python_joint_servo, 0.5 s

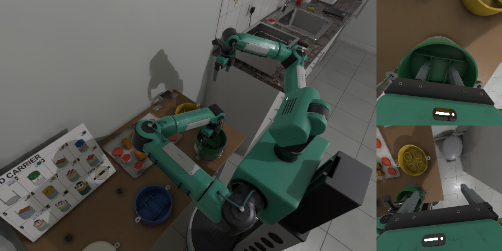R joints 114 61 -92 107 -73 104 -132, 525 -339 310, 0 0 -100, 0 -100 0, 110. L joints 96 2 -103 109 -88 76 -76, 392 -107 73, 0 0 -100, -4 -100 0, 48. Torso joints 577. Base. Camera 93 538 1034, 36 -52 -78, -76 -65 8
right.servo_j([1.990, 1.059, -1.607, 1.860, -1.279, 1.817, -2.308])
right.gripper.move(0.110)
left.servo_j([1.676, 0.037, -1.802, 1.903, -1.544, 1.320, -1.328])
left.gripper.move(0.048)
torso.move(0.577)
base.move(0.000, 0.000, 0.000)

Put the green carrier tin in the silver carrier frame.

right.servo_j([1.996, 1.056, -1.604, 1.855, -1.274, 1.825, -2.308])
left.servo_j([1.626, 0.021, -1.873, 1.882, -1.611, 1.264, -1.320])
left.gripper.move(0.038)
torso.move(0.572)
